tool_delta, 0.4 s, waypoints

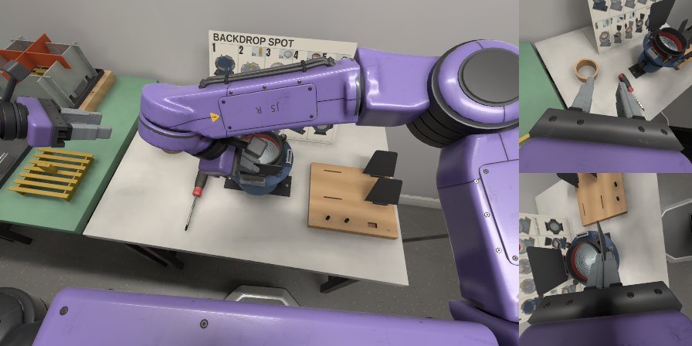R -17 414 269, 46 86 20, -14 30 -94, 5. L -349 402 364, 57 65 51, 66 0 -75, 42. Base. Head 4 59. Camera 1415, 0 86 52, 100 0 0

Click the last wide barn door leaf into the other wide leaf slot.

R499512501514500506495 L500500500500500500500 B500500500
